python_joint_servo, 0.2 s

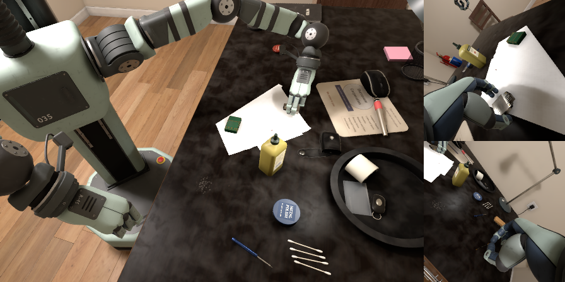R joints 131 7 67 85 42 -21 -45, 519 81 186, 0 0 -100, 66 75 0, 0, tips 15 31 90, 16 45 92, 5 38 52, -9 36 47. L joints 148 70 -41 49 -57 -70 -69, 335 622 21, 1 0 -100, -65 76 -1, 50, tips 13 -8 105, 20 -70 105, 5 -71 105, -9 -34 55. Torso joints 552. Camera 739 178 603, -56 22 -80, 47 88 -9
right.servo_j([2.295, 0.126, 1.167, 1.479, 0.737, -0.358, -0.793])
right.gripper.move(0.000)
right.move_thumb(0.015, 0.031, 0.090)
right.move_index(0.016, 0.045, 0.092)
right.move_middle(0.005, 0.038, 0.052)
right.move_ring(-0.009, 0.036, 0.047)
left.servo_j([2.587, 1.224, -0.720, 0.858, -0.999, -1.225, -1.209])
left.gripper.move(0.050)
left.move_thumb(0.013, -0.008, 0.105)
left.move_index(0.020, -0.070, 0.105)
left.move_middle(0.005, -0.071, 0.105)
left.move_ring(-0.009, -0.034, 0.055)
torso.move(0.552)

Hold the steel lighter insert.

right.move_thumb(0.015, 0.036, 0.088)
right.move_index(0.017, 0.039, 0.088)
left.servo_j([2.581, 1.225, -0.717, 0.859, -0.998, -1.221, -1.212])
left.move_ring(-0.009, -0.033, 0.055)
